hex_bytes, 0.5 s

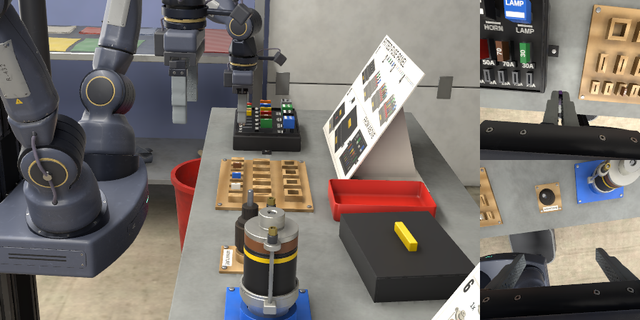R -79 305 1032, 0 100 0, -7 0 -100, 110. L 15 498 1583, 0 100 -1, -2 -1 -100, 4. Base. Camera 596, 1 36 93, 100 -2 0

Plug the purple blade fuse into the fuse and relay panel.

7FE7FC7FE80080080000087B2FA815800800800FFC800800800
